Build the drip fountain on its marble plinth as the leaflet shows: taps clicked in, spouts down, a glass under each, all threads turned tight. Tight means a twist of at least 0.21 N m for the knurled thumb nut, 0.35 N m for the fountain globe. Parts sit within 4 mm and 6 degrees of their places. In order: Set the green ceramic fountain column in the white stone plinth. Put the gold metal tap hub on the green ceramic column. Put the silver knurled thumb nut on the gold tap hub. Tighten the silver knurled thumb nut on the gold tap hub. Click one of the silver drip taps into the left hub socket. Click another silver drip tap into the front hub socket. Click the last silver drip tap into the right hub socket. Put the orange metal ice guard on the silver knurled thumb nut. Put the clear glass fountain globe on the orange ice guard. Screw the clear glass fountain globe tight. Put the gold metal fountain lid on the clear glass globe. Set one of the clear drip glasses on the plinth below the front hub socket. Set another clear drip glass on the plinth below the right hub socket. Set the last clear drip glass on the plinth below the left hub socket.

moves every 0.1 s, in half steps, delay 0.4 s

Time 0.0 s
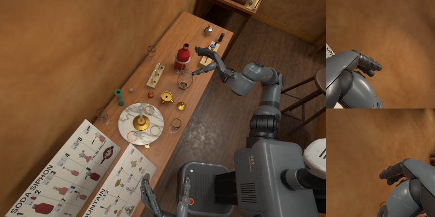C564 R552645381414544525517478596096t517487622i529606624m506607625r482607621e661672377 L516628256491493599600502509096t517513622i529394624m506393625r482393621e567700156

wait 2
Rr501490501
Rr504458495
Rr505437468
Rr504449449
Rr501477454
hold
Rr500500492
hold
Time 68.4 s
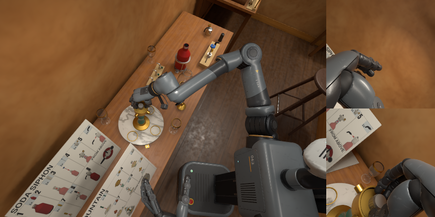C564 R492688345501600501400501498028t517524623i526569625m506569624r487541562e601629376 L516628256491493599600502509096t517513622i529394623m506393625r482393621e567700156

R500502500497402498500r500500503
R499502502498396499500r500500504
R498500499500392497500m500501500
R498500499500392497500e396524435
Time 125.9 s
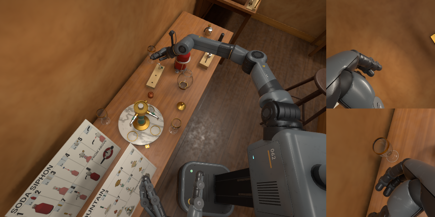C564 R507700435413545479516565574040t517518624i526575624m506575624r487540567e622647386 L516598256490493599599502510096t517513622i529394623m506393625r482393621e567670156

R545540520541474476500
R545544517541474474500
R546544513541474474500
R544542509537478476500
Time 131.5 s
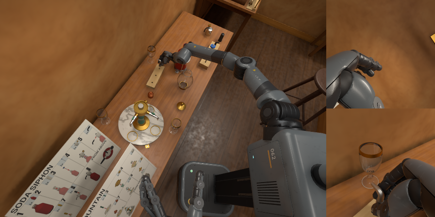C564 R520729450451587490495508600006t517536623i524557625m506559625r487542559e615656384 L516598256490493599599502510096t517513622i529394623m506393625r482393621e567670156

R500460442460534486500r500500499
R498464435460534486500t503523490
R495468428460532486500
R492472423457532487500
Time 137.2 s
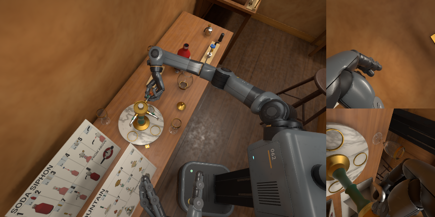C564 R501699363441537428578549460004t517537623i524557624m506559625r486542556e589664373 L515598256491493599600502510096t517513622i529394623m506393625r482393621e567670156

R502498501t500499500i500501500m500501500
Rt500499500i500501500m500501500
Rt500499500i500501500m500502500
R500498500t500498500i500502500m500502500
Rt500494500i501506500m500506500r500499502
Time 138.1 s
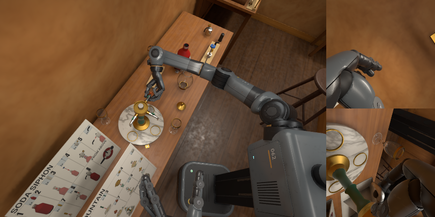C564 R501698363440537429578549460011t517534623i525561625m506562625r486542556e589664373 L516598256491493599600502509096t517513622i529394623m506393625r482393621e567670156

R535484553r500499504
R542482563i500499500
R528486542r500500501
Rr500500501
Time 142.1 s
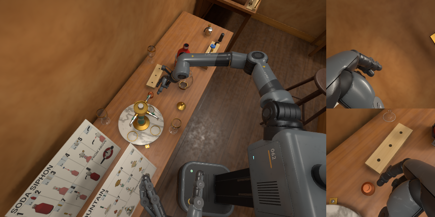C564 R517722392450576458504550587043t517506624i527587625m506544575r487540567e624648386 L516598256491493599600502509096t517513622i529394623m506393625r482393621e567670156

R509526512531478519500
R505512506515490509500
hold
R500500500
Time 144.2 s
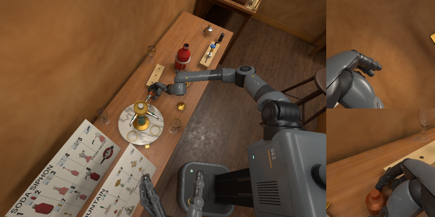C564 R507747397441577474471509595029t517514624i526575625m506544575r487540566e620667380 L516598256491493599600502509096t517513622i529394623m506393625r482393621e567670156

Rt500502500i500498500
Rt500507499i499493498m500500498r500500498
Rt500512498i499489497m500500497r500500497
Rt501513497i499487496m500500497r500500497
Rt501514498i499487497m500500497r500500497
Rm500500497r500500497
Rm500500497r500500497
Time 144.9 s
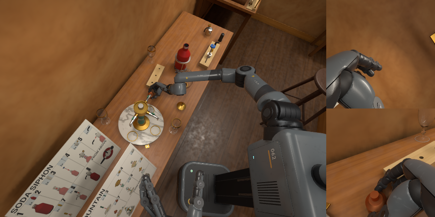C564 R507747397441577475471509595021t517519624i526569625m506544575r487540566e620667380 L516598256491493599600502509096t517513622i529394623m506393625r482393621e567670156

Rt502514497m500500497r500500497
R500490500
R498470499m500500497r500501497
R496442495500502500500
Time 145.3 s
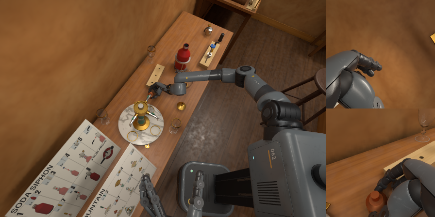C564 R507747397441577475471509595019t516520624i525569625m506544571r487540562e620667380 L516598256491493599600502509096t517513622i529394623m506393625r482393621e567670156

R493418487500504500500m500500497
R486400482500506500500t503513498r500501499
R480392477500508500500e500460513
R471390472500512500500m500501499r500501499e491470508
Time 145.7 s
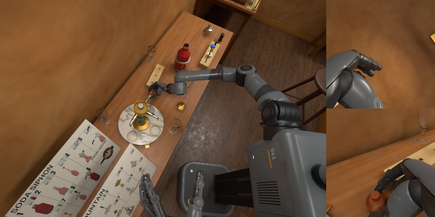C564 R507744397441577475471509595019t516521623i525569625m506544567r487541559e621665381 L515598256491493599600502509096t517513622i529394623m506393625r482393621e567670156

R463392469500516500500
R457394464500516500500
R453402456500514500500
R455408444500508500500
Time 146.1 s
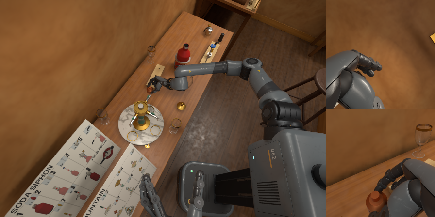C564 R504724394440577478475509597019t516521623i525569625m506544564r487542557e623656384 L516598256491493599600502509096t517513622i529394623m506393625r482393621e567670156

R463416431
R477424416
R494432407499496502500
R508444402e471504492
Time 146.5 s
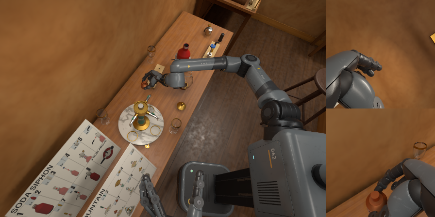C564 R495701386437576484487509599020t516521624i525569625m506545564r486543556e615653384 L516598256491493599600502509096t517513622i529394623m506393625r482393621e567670156

R518460402500496500500e470510489
R520482412
R517504432t504513497
R509512456498498499500 L500500500
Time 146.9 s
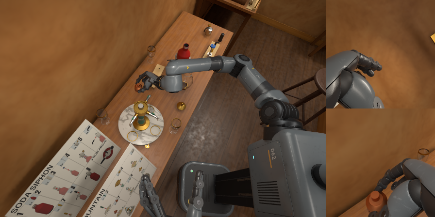C564 R489684368437576484487510599020t516521624i525569625m506545564r486543556e606652383 L515598256491493599600502510096t517513622i529394623m506393625r482393621e567670156

R505508481
R502502497500498500500
R502500501
hold
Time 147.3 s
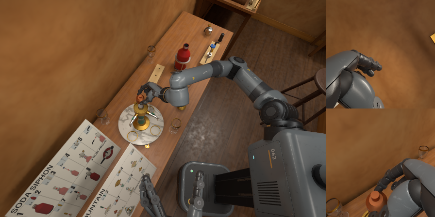C564 R493680349438576483485510598020t516521624i525569625m506545564r486543556e600654381 L516598256491493599600502509096t517513622i529394623m506393625r482393621e567670156

R498502499
R498506499
R500510497
R500512497502500501500
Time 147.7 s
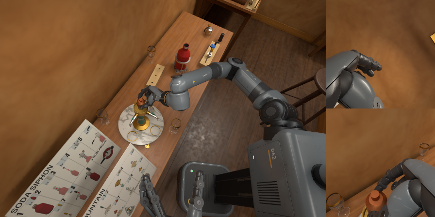C564 R493681347438576482484510598020t518520623i525569625m506545564r486543556e599655381 L516598256491493599600502509096t517513622i529394623m506393625r482393621e567670156

R501510498
R500510500
R500510500
R500510500
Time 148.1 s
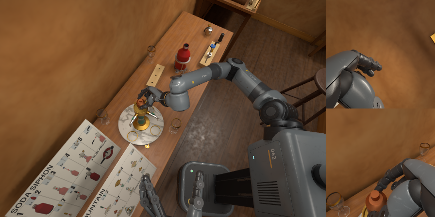C564 R493682347438577482484510598020t518520623i525569625m506545564r486543556e599656380 L515598256491493599600502509096t517513622i529394623m506393625r482393621e567670156

R502512501
R502512501
R501510498
R501510498
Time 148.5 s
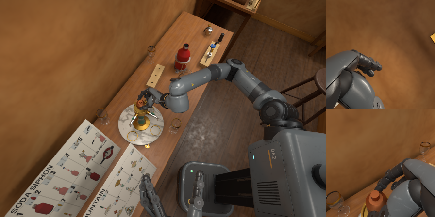C564 R493685347438576483484509598020t518520623i525569625m506545564r486543556e599656380 L516598256491493599600502509096t517513622i529394623m506393625r482393621e567670156

R500510500
R500510500t501513498i499486496
R500510500
R500510500
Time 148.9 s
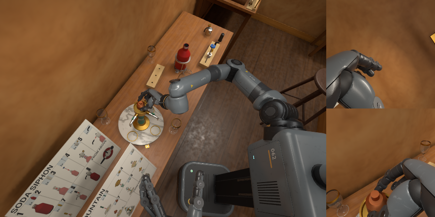C564 R493687347438576483484509598020t518520623i525569625m506545564r486543556e600657380 L516598256491493599600502509096t517513622i529394623m506393625r482393621e567670156

R500508500
R500500500
hold
R500500500
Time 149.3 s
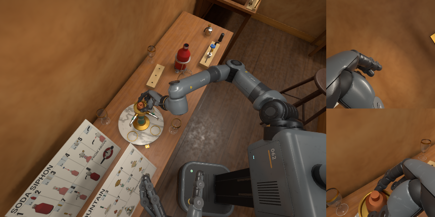C564 R493690347438576483484509598020t517520623i525568625m506545564r486543556e600658380 L516598256491493599600502509096t517513622i529394623m506393625r482393621e567670156

hold
hold
hold
Rt502513498i499488497
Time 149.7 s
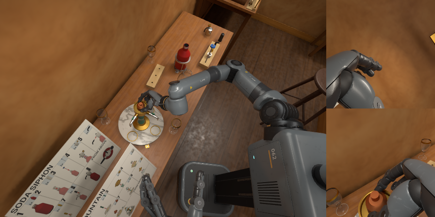C564 R493690347438576483484509598020t517520623i525568625m506545564r486543556e600658380 L516598256491493599600502509096t517513622i529394623m506393625r482393621e567670156

R500502500t501506499i500495499
Rt500499500i500501500
hold
R500502500t500498500i500501500
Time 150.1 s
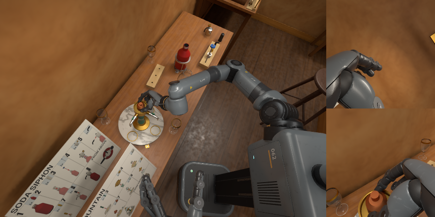C564 R493690347438576483484509598020t517520623i525568625m506545564r486543556e600658380 L516598256491493599600502509096t517513622i529394623m506393625r482393621e567670156

Rt500498500i500502500
Rt500496500i500504500
R503496500t500492500i501511500m500499505r500499504
R513484503i501510500m500500506r500498506
R525468507m500500506r500498507
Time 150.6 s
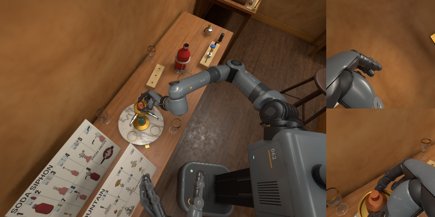C564 R493690347438576483484509598023t517518624i526571625m506545564r486543556e600658380 L516598256491493599600502509096t517513622i529394623m506393625r482393621e567670156

R539450512m500500506r500499506
R547442514i500501500r500500504
R533460510m500499504
R512486501m500500502r500500501
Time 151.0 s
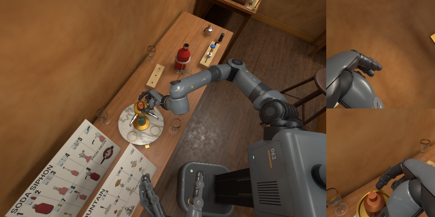C564 R495688347438576483484509598035t517511624i527581625m506544569r487541561e601657380 L515598256491493599600502509096t517513622i529394623m506393625r482393621e567670156

Rr500500501
R497500500
hold
Rt500498500i500504500m500500504
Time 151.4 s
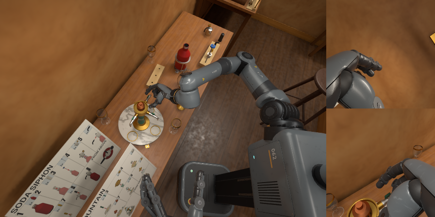C564 R503678349437576483484509598037t517510623i527582625m506544574r487540566e608649384 L516598256491493599600502509096t517513622i529394623m506393625r482393621e567670156

Rt500491501i501512501m500504521
Rt500483500i502518500m500525541
Rt500481498i502516499m500549542
Ri501512497m500557526
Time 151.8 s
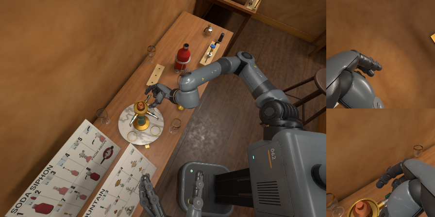C564 R502678349438576483484509598037t517509623i527582625m506544575r487540567e608649384 L515598256491493599600502509096t517513622i529394623m506393625r482393621e567670156

Rm500536508
Rt500497499m500519500
hold
Rm500504500
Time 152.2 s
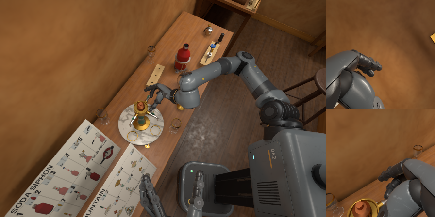C564 R502678349438576483484509598082t517491623i529602625m506578622r487540567e608649384 L515598256491493599600502509096t517513622i529394623m506393625r482393621e567670156

R504502505501502498500t500507502i500499500m500496500
R526510538500510490500i500497500m500494500
R549518574499518482500i500497500e546466513
R564522588498520476500t500504501i500503499m500499500e553456511
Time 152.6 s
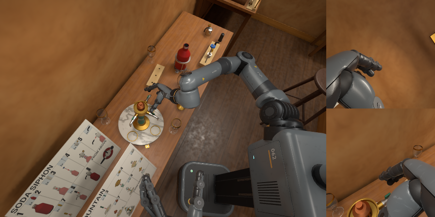C564 R502678349438576483484509598096t516487622i529603624m506606624r487540567e608649384 L516598256491493599600502509096t517513622i529394623m506393625r482393621e567670156

R568522588499522472500t500508501i500502499m500498500r500500499e548450510
R569520584499524472500t501500500i500503498m500499500r500499500e544450506
R567520583501524470500t500503500m500497500r500500499
R570520582501524470500t500496499i501505498m500499500r500500501
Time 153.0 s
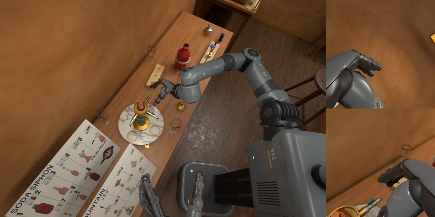C564 R510681360444582488494510599088t517494624i528596626m506601624r487540567e613645386 L515598256491493599600502509096t517513622i529394623m506393625r482393621e567670156

R573520582499524469500t500501500m500498500e528460496
R573518582499524469500t500497499i500504498m500500501e530480498
R575520583499522472500m500500501e532494497
R575522583501520473500t500498500m500501500e530504498
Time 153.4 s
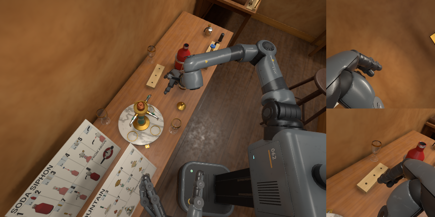C564 R526686378461592496514510598083t517498624i528595627m506599624r487540566e623634387 L515598256491493599600502509096t517513622i529394623m506393625r482393621e567669156

R573524582501518473500
R569524584500518474500
R563526582500516477500
R539516551501510486500
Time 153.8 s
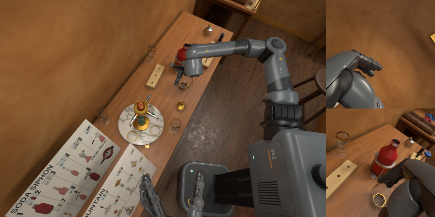C564 R543691396481598499532507594086t517495623i528595627m506599625r487540567e630628386 L516598256491493599600502509096t517513622i529394623m506393625r482393621e567670156

R513506515
R500500500
hold
hold
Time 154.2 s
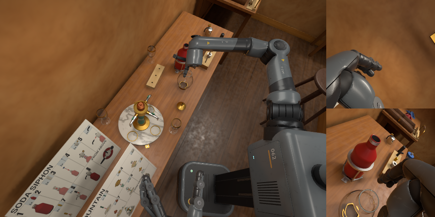C564 R558696414498600500544501590086t517495624i528595627m506600625r487540567e635630386 L516598256491493599600502509096t517513622i529394623m506393625r482393621e567670156

hold
R509536515t500505500i500502498m500494500
R515570527t500511500i500497498m500489500
R513574525i500495498m500489500e502528501
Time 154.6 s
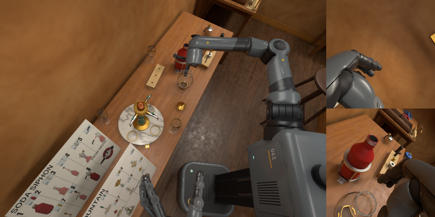C564 R558696414499600500545500590086t517495624i528595627m506600625r487540567e635630386 L516598256491493599600502509096t517513622i529394623m506393625r482393621e567670156

R508562516t500503500i499493499m500495500
R504550505t500502500i500496500m500498500
R502536501t500502500i500499500m500499500r500500499
R500518500t500507500i500499500m500496500r500500498
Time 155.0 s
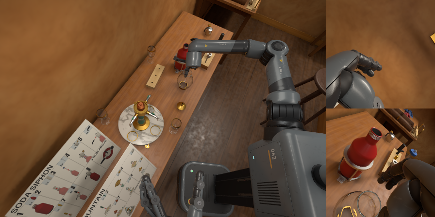C564 R561706418499600500545500589074t517502624i528593625m506592625r487540567e635631386 L516598256491493599600502509096t517513622i529394623m506393625r482393621e567670156

Rt500499500i500501500m500499500r500500499
R501500498t500503500i500496500m500498500
Rt500498500i500499500m500501500r500500501
R500500500t500501500i500498500m500497500
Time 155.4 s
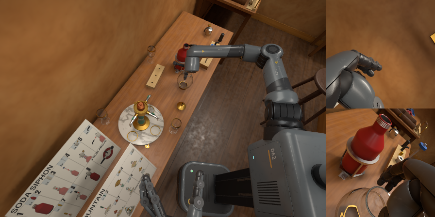C564 R561716419500600500545500589066t517506624i527589625m506588625r487540567e634637386 L516598256491493599600502509096t517513622i529394623m506393625r482393621e567670156

Rt500503500i500495500m500495500
hold
Ri500495500m500495500
Rt500503500i500495500m500495500
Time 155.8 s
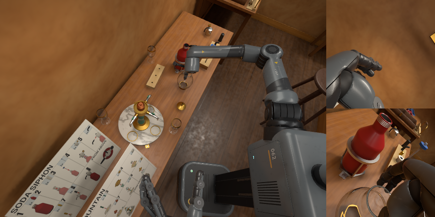C564 R561716419499600501545500590062t517508624i527587625m506586625r487540566e634637386 L516598256491493599600502509096t517513622i529394623m506393625r482393621e567670156

Ri500495500m500495500
Rt500498500i500495500m500500499
Rt500505499i500498499m500497499
Rt501519498i499493499m500492498r500500498
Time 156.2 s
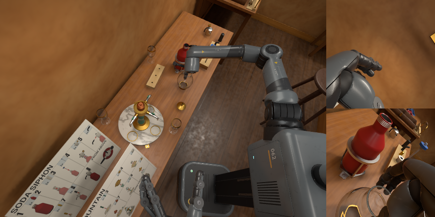C564 R561716419499600501545500590054t517510624i527581625m506581625r487540567e634637386 L516598256491493599600502509096t517513622i529394623m506393625r482393621e567670156

Rt502531494i499488498m500486497r500500497
Rt502533493i499485498m500484496
Rt502533492i499482497m500482495r500500497
Rm500481495r500500497
Rr500500497
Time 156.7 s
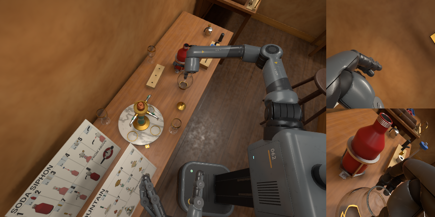C564 R561716419499600500545500590050t517512624i526578624m506579624r487540566e634637386 L516598256491493599600502509096t517513622i529394623m506393625r482393621e567670156

Rt503533492r500500497
R498494499
R497474500496498505500r500501497
R492452504490498513500e525478497 Le501500498
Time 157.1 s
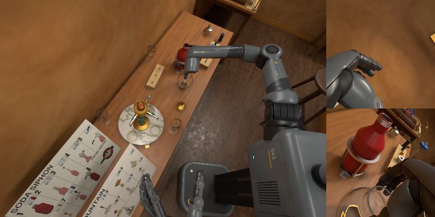C564 R561716419499600501545500590049t516513624i526577625m506578624r487540562e634637386 L516598256491493599600502509096t517513622i529394623m506393625r482393621e567670156

R484440508481494528500e549500492
R479436511471492541500r500501499e561530487
R478438518466494544500
R477446520466496544500
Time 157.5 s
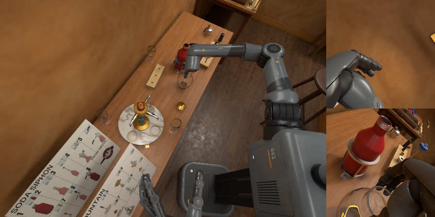C564 R560713420497600499544503590049t516513624i526577625m506578624r487541558e634636386 L515598256491493599600502509096t517513622i529394623m506393625r482393621e567670156

R475452516464496543500
R471454511460496542500
R470458509457500540500
R471460508456502537500
